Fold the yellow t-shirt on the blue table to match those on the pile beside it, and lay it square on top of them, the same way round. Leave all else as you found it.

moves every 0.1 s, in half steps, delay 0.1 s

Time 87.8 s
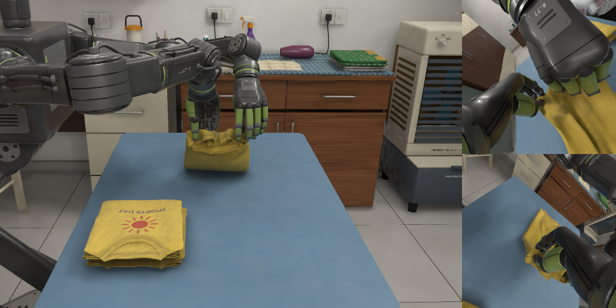C522 R481594515500599490498510599002t517541623i521559626m504558625r487552622l473554609e449542431 L508593519501600491490509599000t517455622i525442626m504445624r488450622l472448610e456563597

R496470554494500499500e522470550 L496470552494502499500
R495476557494500499500e523478556 L497476556494502499500
R495480561e522480559 L498478562496500499500
R494482565496500499500 L496480564494500501500
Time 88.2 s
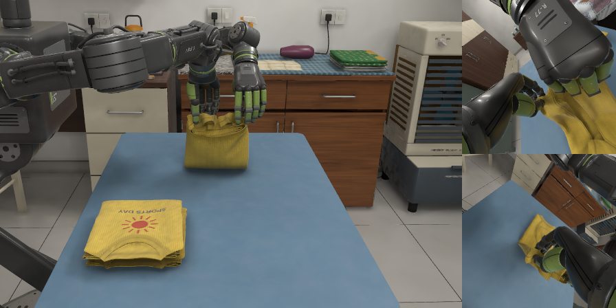C522 R481588527500599485498515599002t517541623i521559626m504558625r487552622l473554609e454536441 L508586530502599487491513599000t517455622i525442626m504445625r488450622l472448610e453562606

R495484567494500499500 L495484567494500501500
R495490567494500499500 L495490567494500499500
R495496567496500499500 L497496566496500499500e481504541
R496506563496500501500 L496504563496500501500e478504540
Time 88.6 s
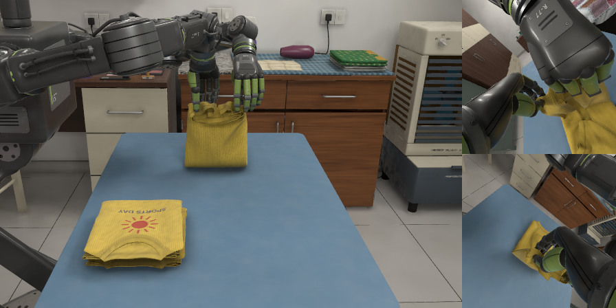C522 R480585541500598481498519598002t517541623i521559626m504557625r487552622l473554609e458532456 L507583544502598483491518598000t517455622i525442626m504445625r488450622l472448610e449563617

R495516561496500501500 L495514561496500501500
R495526559496500499500 L497526560496500501500
R497534556l500499500e506510562 L497534558496500501500
R496538554498500498500 L498536554498500498500
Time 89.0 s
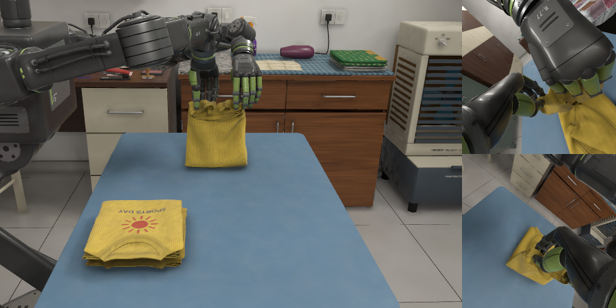C522 R480588555500597478498522597002t517541623i521559626m504557625r487552622l473554609e460533470 L507586558502598479491521597000t517455622i525442626m504445625r488450622l472448610e444566625

R495538550498500498500 L498538552498500498500
R496538546498500500500 L496538546
R497536542498500500500e501536549 L495536542498500500500
R496536538e502546545 L496536538
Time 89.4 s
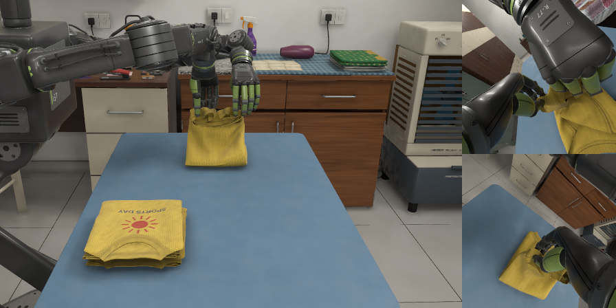C522 R479597567500597475498525597002t517541623i521559626m504557625r487552622l473553609e460537483 L507595570502597477491523597000t517455622i525442626m504445625r488450622l472448610e439571631

R496536536500500498500e501552541 L496538538498500500500
R497536533500500498500e497548542 L495536534
R497534531e494546538 L497534531
R497532530e494544536 L497532530
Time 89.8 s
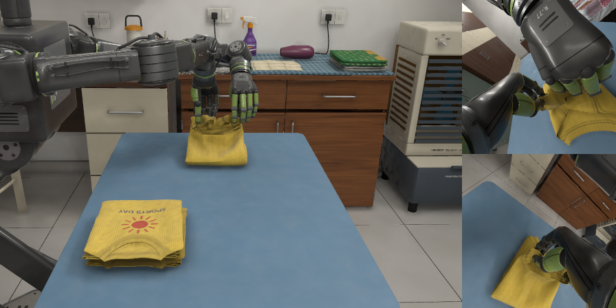C522 R479605575500597474497526597002t517541623i521559626m504557625r487552622l473553609e460547492 L506603579502597475491525596000t517455622i525442626m504445625r488450622l472448610e436574633

R498528527e492530537 L498528527500500498500
R498530525 L498530527
R498528525 L498526525
R497520523 L497518523
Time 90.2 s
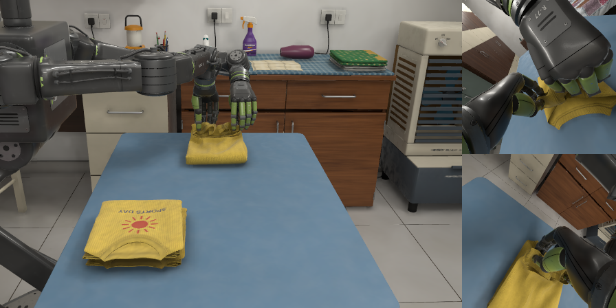C522 R479613581500597474497526596002t517541623i521559626m504557625r487552622l473553609e459554499 L506611585503597475491525596000t517455622i525442626m504445625r488450622l472448610e434577635

R496516517 L496518519
R497514515 L497514515
R498510511 L498508511
R498506509 L498506509
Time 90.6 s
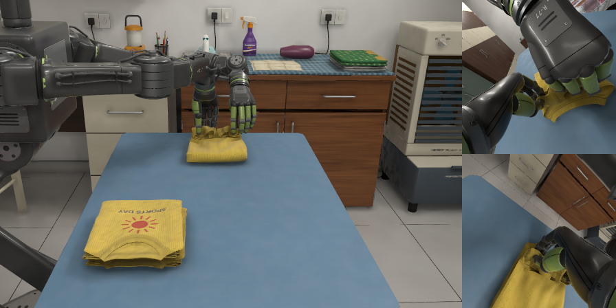C522 R479617586501597474497526597002t517541623i521559626m504557625r487552622l473553609e456557505 L506615590503597475491525596000t517455622i525442626m504445625r488450622l472448610e433578635

R497504507 L497504507
R497502505 L497502505
hold
hold
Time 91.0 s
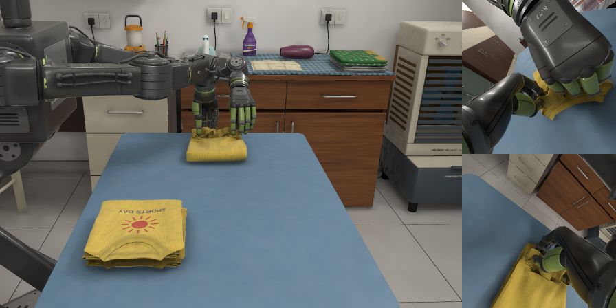C522 R479619588501597474497526597002t517541623i521559626m504557625r487552622l473553609e455558507 L506617592503597475491525596000t517455622i525442626m504445625r488450622l472448610e432579635

hold
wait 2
R497498497 L499496494
hold
hold
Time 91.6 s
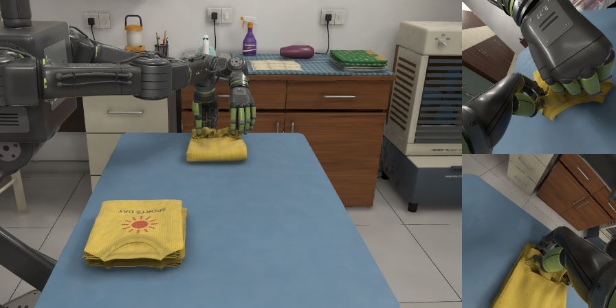C522 R478619588501597474497526597002t517541623i521559626m504557625r487552622l473553609e455558507 L506617592503597475491525596000t517455622i525442626m504445625r488450622l472448610e432579635

hold
Rt502526487i499482493l500501500 Lt502477488i495518493m501507497r500499500l500499500
R499496496t501515494i499489496m500496498r500504500l499505500 Lt501488494i495511496m501503498r500496500l500496500
R499496496502500500500t499498500i499499499m500503500r500508500l500508500 L498496498502500500500t499506500i496501498m500495500r500490500l500490500
Rt498491501i499504499m500505500r500510500l500508500 Lt499512502i498497500m500494501r500490500
R498494498504502501500t498485501i500508500m500509500r501508500l500510500 L499494496504500501500t499519502i499491500m500488501r500488500l500491500
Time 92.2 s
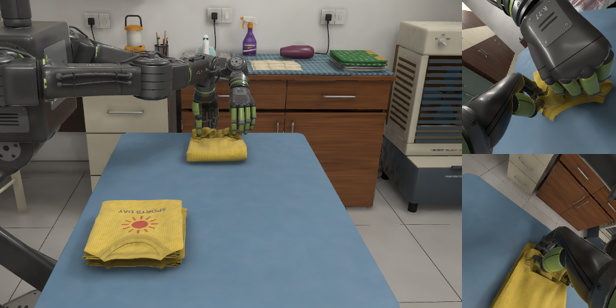C522 R479619588501597475497525597004t517540623i521559626m504559625r487556622l472557609e456558506 L506617592503597476491525596000t515456622i522441626m504444624r488446622l472444610e432579635

R498492498t499488501i500507500m500505500r500506500l500507500 L500494498t500514502i499492501m500493501r500493500l500493500
R497492497504500499500t500490500i500507500m500507500r500508500l500509500 L500492498t500510501i499492500m500492500r500492500l501492500
R499492496504500499500t500496500 L498492498504500499500t500504500i500496500m500496500l500493500
R499488496504500501500t500495500i500506500m500506500r500507500l500507500 L497488497506502501500t500505500i500495500m500494500r500493500l500492500
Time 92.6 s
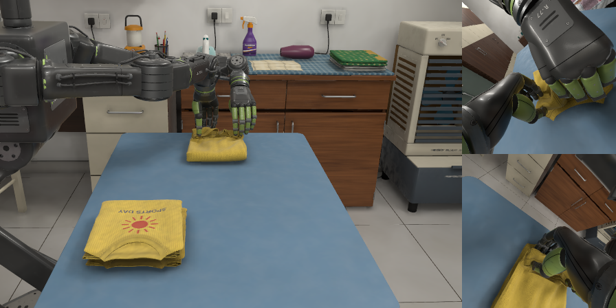C522 R479618588501597477498523597026t515526624i521567625m504566625r488566622l472568609e456558505 L506616592502597477490523597026t515474625i521433626m504433626r488434622l472433610e433578635

R497484497506500501500t500495500i500505500m500505500r500506500l500506500 L497486497506500501500t500503500r500496500l500495500
R497478495508500500500t500495500i500505500m500505500r500506500l500506500 L499480494506500501500t500506500i500494500m500495500r500494500l500494500
R496472493508500500500t500495500i500505500m500505500r500505500l500505500 L498472492508500500500m500496500
R496466491508500500500t500496500m500504500r500504500 L499466488508500500500t500505500i500495500m500495500r500495500l500495500e508476500
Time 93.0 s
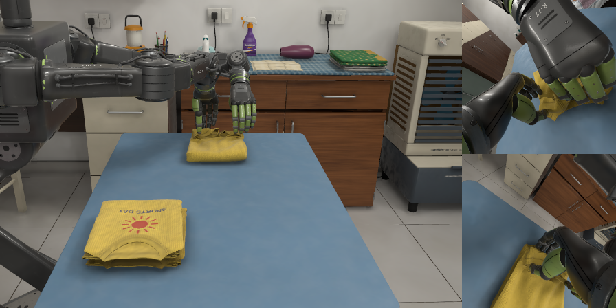C522 R479615588500598481498519598038t515520624i521573625m504573625r487574622l472576609e458558502 L506614592502598482491518598036t515479625i521427626m504427626r488427622l472425610e434576635

R498464490508500500500r500502500l500502500 L499466488508500500500m500497500
R497468488508500500500 L498466484508500500500
R495474487508500500500 L498474482508500500500
R494482483508500500500 L499484480508500500500
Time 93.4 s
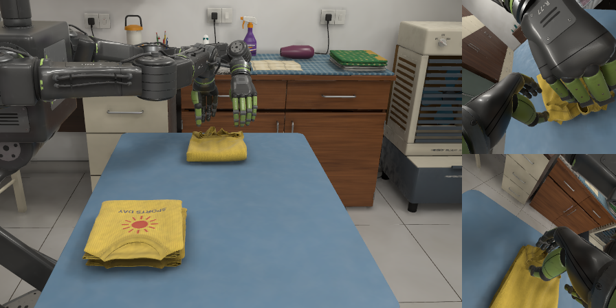C522 R478608586500599487498513599045t515516624i521577625m504577625r487578622l472580609e459556496 L506607589501599488491512599046t515483625i521423626m504423626r488422622l472420610e435571635

R495492479506500501500 L500490473506500501500
R496498466504500501500 L500496463504500501500
R496498454504500501500 L499498453504500501500
R496498446506500501500 L500498445506500501500
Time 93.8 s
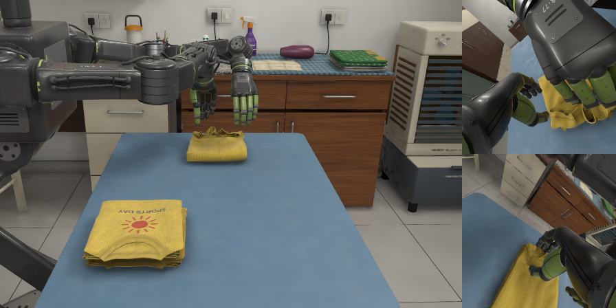C522 R478607582500600492498508600046t515516624i521577625m504577625r487578622l472580609e461556488 L506605584501600493490507599046t515484625i521423626m504423626r488422622l472420610e438570633

R496498439 L501496440
R496496439504500499500 L500496438504500499500
R495496444504500501500 L499496443506500499500
R495498450504500501500 L499498451e519490477
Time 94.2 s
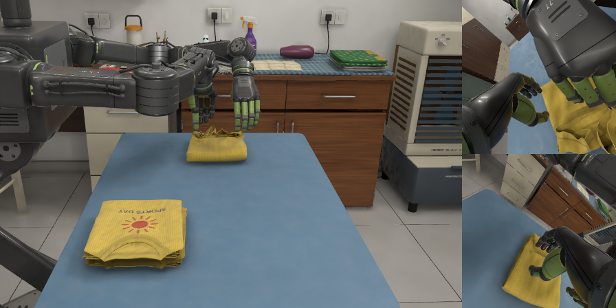C522 R477606570500600496498504600046t515516624i521577625m504577625r487578622l472580609e463558474 L507605572500600496490504599046t515484625i521423626m504423626r488422622l472420610e442570628

R496498458504500501500e496500456 L499498459504500499500e516490480
R497498468 L499498467
R498500474 L498500474
R497506480500500500500 L497506480500500500500
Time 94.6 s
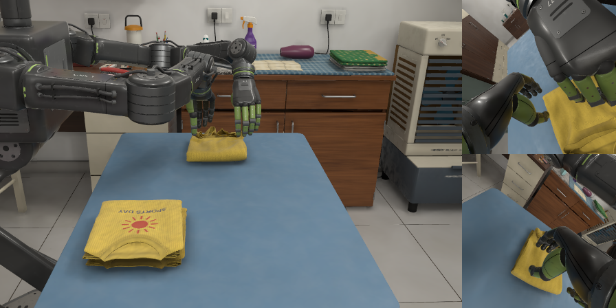C522 R477606561500600499498501600046t515516624i521577625m504577625r487578622l472580609e462558464 L507605563500600500491500600046t515484625i521423626m504423626r488422622l472420610e445569623

R498508484 L498508484
R497510486 L499510486
R497512488 L497512488
R498512490 L498512490
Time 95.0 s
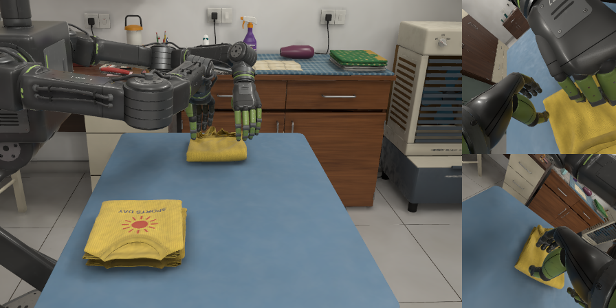C522 R477608557500600499498501600046t515516624i521577625m504577625r487578622l472580609e461559461 L507607559500600500490500600046t515484625i521423626m504423626r488422622l472420610e446570621

R498510492 L498510492
R499510494 L497508495
R499508494 L497506497
hold
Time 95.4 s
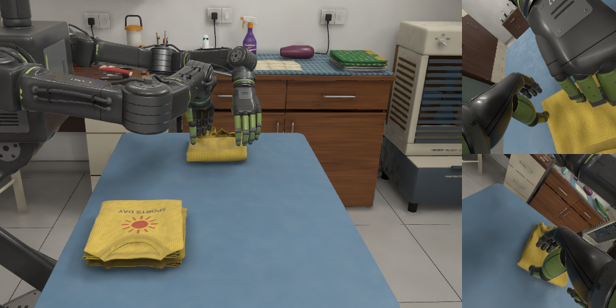C522 R477611556500600499498501600046t515516624i521577625m504577625r487578622l472580609e461561459 L507610558500600500491500600046t515484625i521423626m504423626r488422622l472420610e446571621

hold
L498498498
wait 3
R498498500
L498498500
R498498500
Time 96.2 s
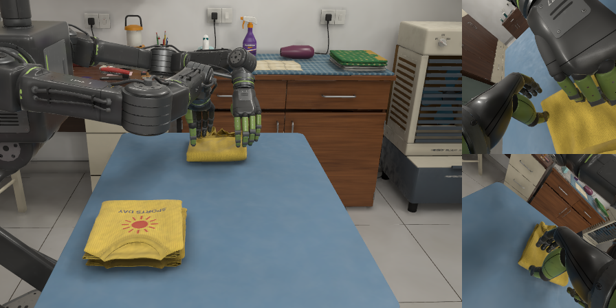C522 R477612556500600499498501600046t515516624i521577625m504577625r487578622l472580609e461561459 L507610557500600500491500600046t515484625i521423626m504423626r488422622l472420610e446572621

hold
hold
hold
R498504498t500504500i500499500m500499500r500499500l500499500 L498502498t500499500i500502500m500501500r500502500l500502499
R498512500t501508500i500497500m500498500 L498512500
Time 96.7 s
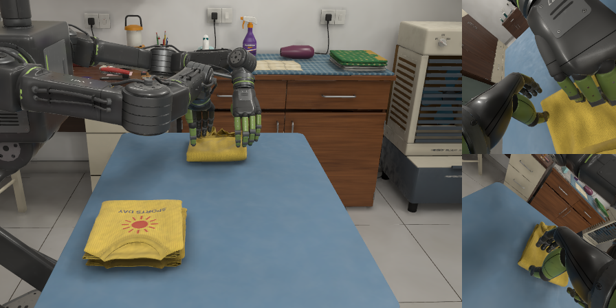C522 R477612556500600499498501600045t515516624i521577625m504577625r487578622l472580609e461562459 L507610558500600500490500600046t515483625i521423626m504423626r488422622l472420610e445572621

R498520502t500503500i500499500m500499500 L498522502l500501500
R497526503t500498500 L498526502m500501500
R497528505 L497528503
R497528505 L497530505
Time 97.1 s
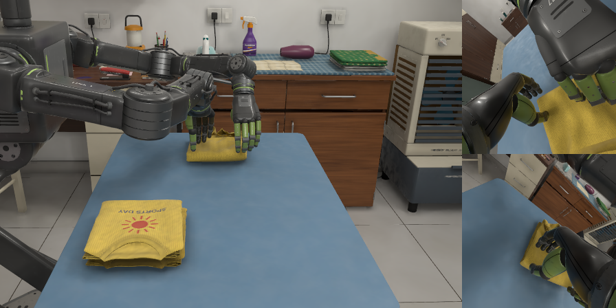C522 R477617556499600499498501600041t515520624i521575625m504576625r487577622l472579609e461564460 L507616558500600500491500600043t515483625i521424626m504424626r488424622l472421609e445574621

R497528503 L499528504
R498524502 L498524502
R498516500 L498518500
R498510498 L498512500
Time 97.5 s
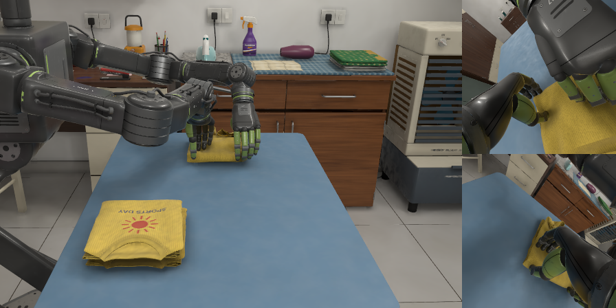C522 R477623557500600499498501600043t515518624i521576625m504576625r487577622l472579609e460568461 L507622559500600500491500600043t515482624i521424626m504424626r488424622l472421609e444577620

R498508498 L498506498
R500508498
R500504498500500500500 Lt500499500
R500504498 L498506500
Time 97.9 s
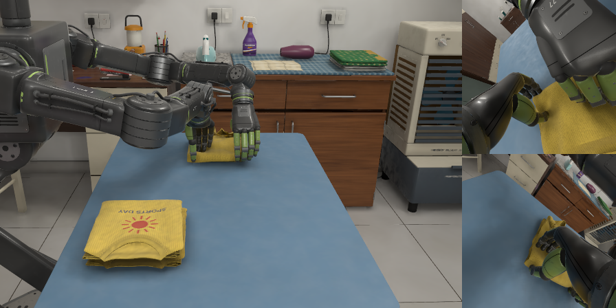C522 R476624557500600500498500600042t515518624i521575625m504576625r487577622l472579609e460569461 L507622559501600500490500600043t515483624i521424626m504424626r488424622l472421609e444578620

hold
R498506498i501501501
Rr500499500
hold
L498506500
Ri500502500m501501501
Rt500503500i500497500m500500501r500494500l500493500 Lt500496500i500503500m500501500r500507500l500507500
R498506500t501509499i499494499m500498500 Lt501490499i500506499m500503499
Rt501519496i499489498m500496499 L497506503t501481496i500510498m500506498
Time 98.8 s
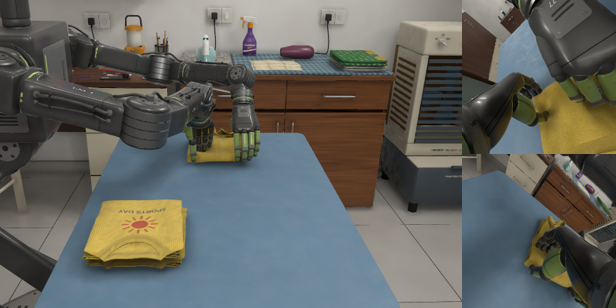C522 R477624558500600500498500600041t515518624i521575626m504575625r488575622l472577609e460569461 L507622559501600500490500600042t515482624i521425626m504424626r488425622l472423610e444578620

R498506500t502527492i499484496m500493498r500496500l500497500 L497506505t502472492i500515496m500509498r500503500l500503500
Rt502524492i500485496m500493498r500496500l500497500 Lt502473491i500514496m500509498r500503500l500503500
R498506498t502514496i500489498m500494500r500495500l500496500 L498504500t502484495i500510498m500507499r500504500l500505500
R498506498t501508498r500495500l500495500 L498502502t501493498r500505500l500505500
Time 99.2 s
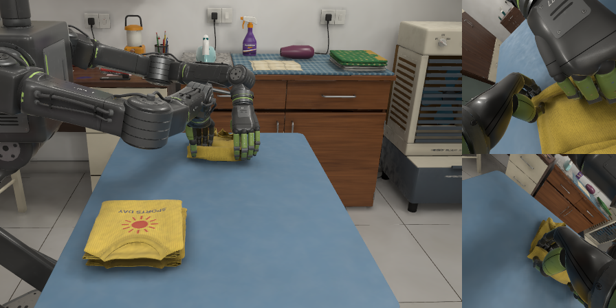C522 R477625559500600500498500600012t516539620i520565624m504568623r488568622l472571609e460569462 L507623560500600500491500600009t516460619i521438623m504433624r488432622l472430610e443578621

R496506499t501506499 L498502502t500497500i500505500m500504500r500504500l500505500
R496506501m500496500r500496500l501496500 L499504504t500498500r500504500l500504500
Rt501505499i500493499r500496500l501497500 L497504505t500500501r500503500l500503500
R498506500t501509497i500491498m500496499r500496500l500497500 L497506505t500497500i499506499m500504499r500503500l500503500
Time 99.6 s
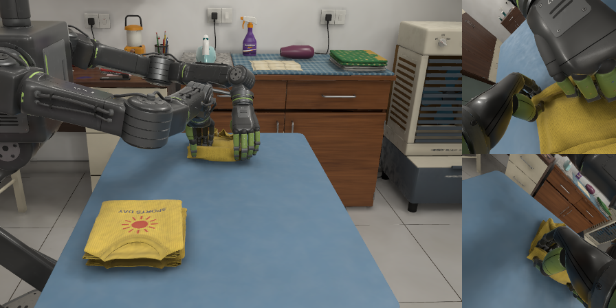C522 R477625559500600500498500600012t515537621i521563624m504566624r487564622l472565609e460569463 L507623561500600499491501600008t516459620i521438624m504435624r488437622l472436610e443578621

Rt501509497 L499506504t500498500i499505499
R498508500t502517494i500488496m500495499r500497499l500498500 L499506506t501491497i499509497m500506498r500502500
R496506501m500495499 L497506507t501489497i500510497m501507499
R496506501t503521491i499485495m500494498r500497500 L497508507t502483493i500514495m501508498
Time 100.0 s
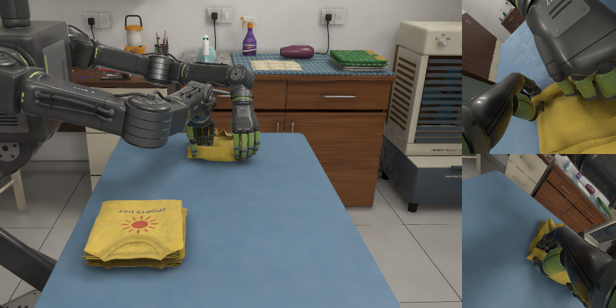C522 R477625560500600500498500600010t515537622i521562624m504563624r487562622l472562609e460569463 L507623561501600499491501600007t516459620i521438624m504436624r488440622l472439610e443578621

Rt503522490m500493498r500497500l500499500 L497506507t502482492i499515495m501508497r500501500l500501500
R496506501t503523490i499484495l500499500 L498506509t502481492i499516495m500510497r500502500l500502500
R497508503r500497499l500498500 L498508509
R497508503t504523490i499483494m501493498 L498508509502500502500t502481491i499517494l500502500
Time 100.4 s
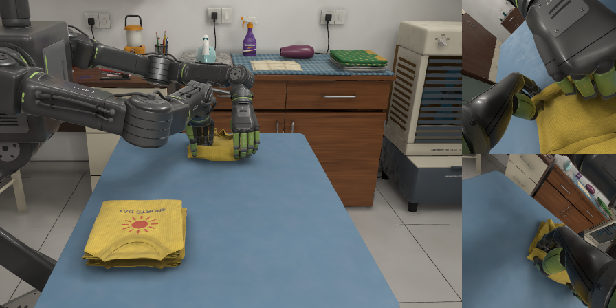C522 R477624560500600500498500600008t515538622i521561625m504562624r487560622l472561609e460569464 L507623562501600499491501600005t517457621i521438625m504437625r488442622l472440610e443578622

R497506503t504524489m501493498r500497500l500498500 L498508509t502480491i499518494m501511496r500502500l500502500
Rt504525489i500483494r500497500
Rm500493498r500497500 L497506507t502480490i499519493
Ri500482494l500499500 Lt502479490m500511496r500501500l501501500
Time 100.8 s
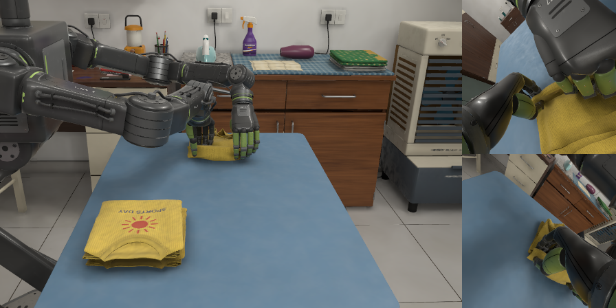C522 R477624561500600500498500600007t515538622i520560625m504561624r487558622l472559609e461569464 L507623562500600499491501600004t517457621i521438625m504437626r488444622l472442610e443578622

Rt504526488m500492497r500497499l500498500 Lr500501500
Ri498482493r500497499 Lm500511496
R496506499t504527488r500496499 Li500520493r500501500l500501500
Lm501512496
Ri499482493
Ri499481493m501492497l500499500 Lt502478489r500501500l500501500
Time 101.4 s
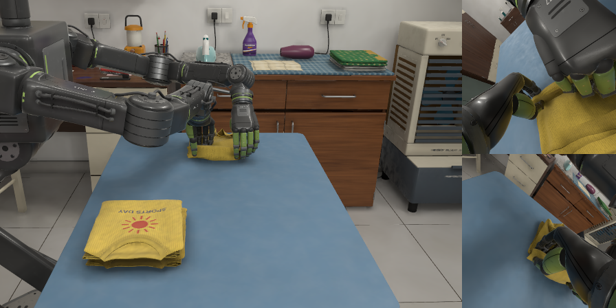C522 R477624561500600500498500600007t515538623i520560626m504560624r487557622l472557609e461569464 L507623563500600499491501600004t517458621i521439626m504438626r488446622l473444610e443578622

Lm500512495
Rt504528487 Lt502477489i499520492
R498504498m500492497r501497499 L499506504
R498500498 L499502504
R498494498r501496499l500499500 L498496502l500501500
R498490498i501480492m500491497 L498490502
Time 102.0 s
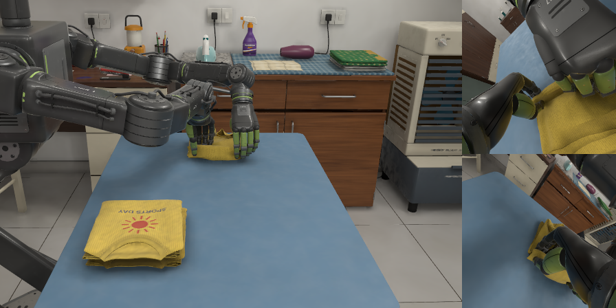C522 R476624561500600500498500600007t514538623i519560626m504559625r487556622l472556609e461569465 L507623563500600500491500600004t516458622i520439626m504438626r488447622l473445610e443578622

R497484497 L498484502r500501500
R497478497t504529487 L498478500
R497474497t504529487r500496499l500499500 L497474497
R497472497 L499470496
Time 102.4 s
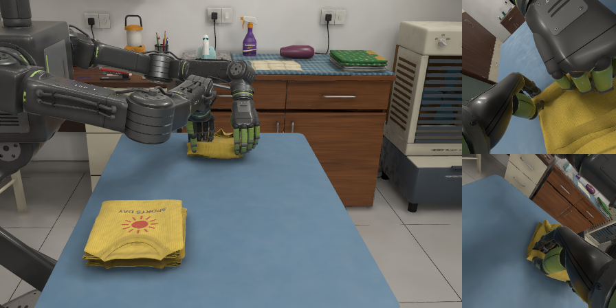C522 R476620561500600499498501600006t515537623i524558626m504559625r487556622l472555610e461568464 L507620563500600500491500600004t516458622i519439626m504439626r488447622l472445609e443577623

R499468496t504530486m501490496 L499468496m501511495
R499466496l500499500 L499466496
R497464497i495481492r501496499 L499464496
R497460495 L499460496
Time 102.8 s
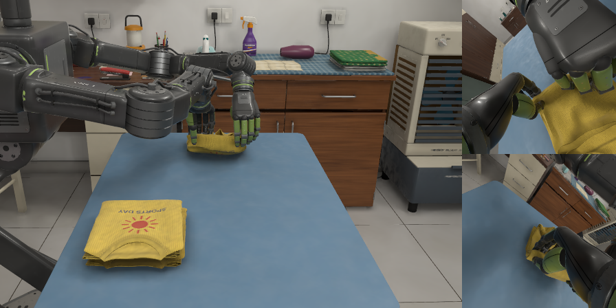C522 R477614560500600499498501600006t515538623i524558626m504559626r487556623l472554610e461564463 L507613563500600500491500600004t516458622i519440626m504439626r488447622l472445609e444574623

R497456495 L497456497
R497454497t505530486i502480492 L497452497
R497448497500498500500e502472500 L499448496
R497446497r500496499e502466500 L499446496
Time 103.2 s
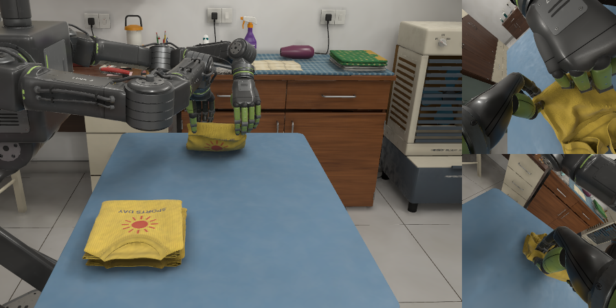C522 R476604560500600500498500600005t515538624i521558626m504558626r487555623l472554610e462560463 L507603563500600500491500600004t516458622i519440626m504439626r488447622l472445609e445570623

R497444495m500490496l501499500 L499442496
R497442495t504531485i496481492m500490495 L497440495
R495440495r501492497 L497440495t503476488e509466494
R495440495 L497440495e510466491
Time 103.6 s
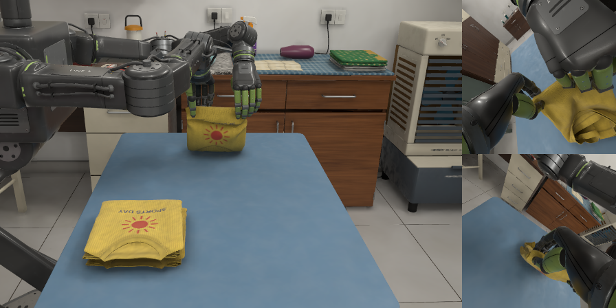C522 R476592559500600500497500600005t515537624i522557626m503558626r487554623l473553610e462553462 L507591562500600500491500600004t516458622i519440626m504439626r488447622l472445609e446565622

R496442493i499480492 L497442495e510468490
R496444493r501495498 L496444493
R496446493 L496446493
R494450491t503532485m501491496l500499500 L496450491
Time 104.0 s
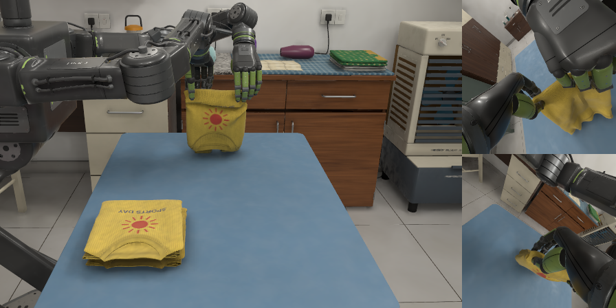C522 R476580558500600500497500600005t516536624i527555626m503557625r487552623l473553610e462547462 L506579561500600500491500600004t516458622i519440626m504439626r488447622l472445609e448558621

R493450489r501494497 L494452491
R491454488m501491496 L493452489
R491456488t503533484 L493454487
R491458488m501491496 L491458486
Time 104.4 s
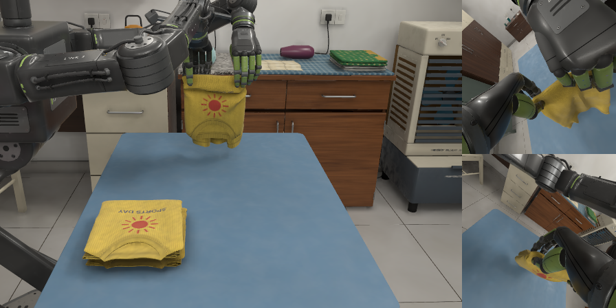C522 R475570556500600500498500600004t516536624i527555626m504557625r487552622l473552610e461542462 L505569559500600500491500600004t516458622i519440626m504439626r488447622l472445609e449552618

R491460486e494474493 L491460486
R491462486 L491462486
R491464486 L491464486
R491468486 L491468486
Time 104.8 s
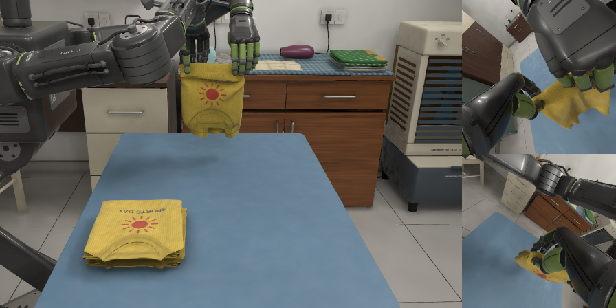C522 R473562553500600500498500600004t516536624i527555626m504557625r487552622l473552610e460537460 L504561556500600500491500600004t516458622i519440626m504439626r488447622l472445609e450548616

R491472488 L493470487
R491474488 L493472489
R491476490 L491478490
R492480492 L492480492
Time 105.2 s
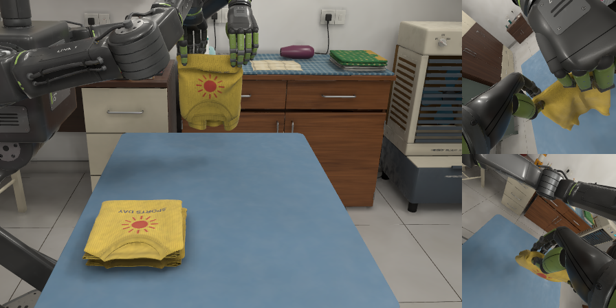C522 R472556551499600500498500600004t516536624i527555626m504557625r487552622l473552610e459534459 L502555554500600500491500600004t516458622i519440626m504439626r488447622l472445609e451544614

R494486493 L494486493
L497492497
Le502494498
hold
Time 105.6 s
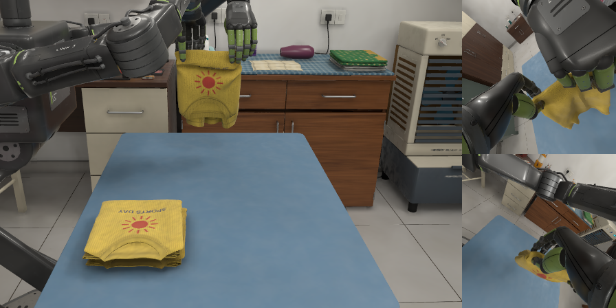C522 R471554550499600500498500600004t516536624i527555626m504557625r487552622l473552610e459533458 L502553553500600500491500600004t516458622i519440626m504439626r488447622l472445609e451543613

hold
hold
L498498498
hold
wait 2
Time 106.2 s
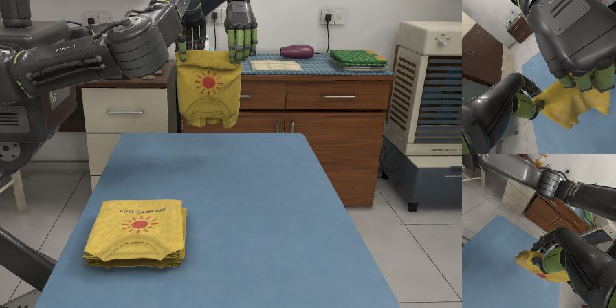C522 R471554550499600500498500600004t516536624i527555626m504557625r487552622l473552610e459533458 L502553553500600500491500600004t516458622i519440626m504439626r488447622l472445609e451542613

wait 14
R498498490 L498498490
R497498480 L499498480
R499498469 L499498469
R500496465 L498496466
R499496461 L499496461
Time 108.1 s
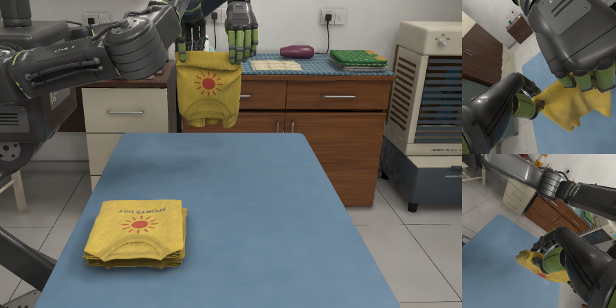C522 R472554547499600500498500600004t516536624i527555626m504557625r487552622l473552610e458534455 L502553549500600500491500600004t516458622i519440626m504439626r488447622l472445609e452542611

R498498457 L498498457
R499498453e487502462 L499498453
R499498451500500498500 L499498451
R501498451 L499496449e508486463
